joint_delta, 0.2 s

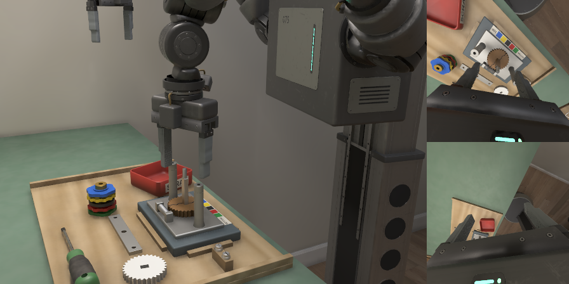R joints 144 19 -136 94 -63 48 -159, 529 -239 1169, 0 0 -100, -71 -70 0, 110. L joints 121 29 -122 124 -62 14 38, 444 217 975, 0 -1 -100, -61 79 -1, 76. Torso joints 707. Camera 589 906 1239, -26 -92 -30, -96 27 0

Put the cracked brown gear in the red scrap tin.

R501499500500499501500500 L466495483496514462492500
